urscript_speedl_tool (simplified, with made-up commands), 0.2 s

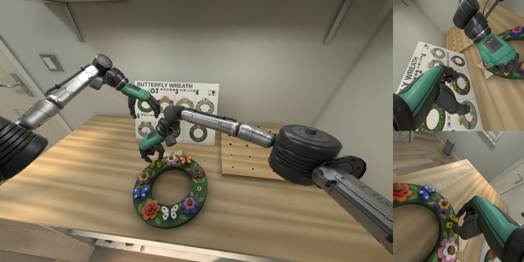R -169 414 331, 0 100 -1, -99 -1 -13, 9, tips 15 30 124, 15 64 125, 7 44 73, -10 40 65, -21 39 59. L -223 304 484, 0 100 1, -100 0 -9, 78, tips 15 0 124, 21 -93 125, 4 -93 125, -12 -93 122, -27 -91 108. Base. Head 3 32. Camera 482, 0 63 78, 100 1 0

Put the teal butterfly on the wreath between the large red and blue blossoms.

right: speedl(in_tool([0.001, 0.001, -0.129, 0.00, 0.00, 0.00]), a=5)
right: rq_move(230)
right: set_thumb([0.000, 0.000, 0.000])
right: set_index([0.000, 0.000, 0.000])
right: set_middle([0.000, -0.001, 0.007])
right: set_ring([0.000, 0.000, 0.000])
right: set_little([0.000, 0.000, 0.000])
left: speedl(in_tool([0.000, 0.000, 0.000, 0.00, 0.00, 0.00]), a=5)
left: rq_move(48)
left: set_thumb([0.000, 0.000, 0.000])
left: set_index([0.000, 0.000, 0.000])
left: set_middle([0.000, 0.000, 0.000])
left: set_ring([0.000, 0.000, 0.000])
left: set_little([0.000, 0.000, 0.000])
set_base([0.000, 0.000, 0.00])
set_head([0.00, 0.00])
